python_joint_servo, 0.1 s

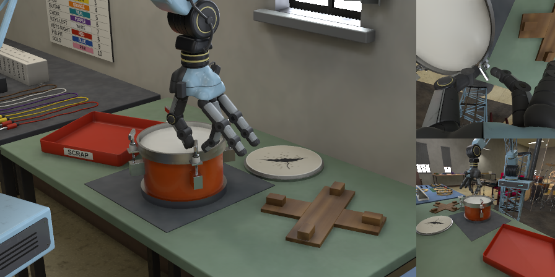R joints 2 26 -11 113 8 42 72, 643 -111 976, 0 0 -100, 0 -100 0, 21, tips 0 -24 176, 30 124 157, 0 21 178, -30 125 157. Torso joints 496. Camera -557 -876 1555, 79 49 -37, 51 -86 -3
arm.servo_j([0.028, 0.451, -0.198, 1.969, 0.132, 0.731, 1.263])
arm.gripper.move(0.021)
arm.move_thumb(0.000, -0.024, 0.176)
arm.move_index(0.030, 0.124, 0.157)
arm.move_middle(0.000, 0.021, 0.178)
arm.move_ring(-0.030, 0.125, 0.157)
torso.move(0.496)

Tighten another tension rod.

arm.servo_j([-0.065, 0.462, -0.313, 1.968, 0.208, 0.737, 1.652])
arm.gripper.move(0.020)
arm.move_thumb(0.000, -0.023, 0.175)
arm.move_index(0.030, 0.125, 0.157)
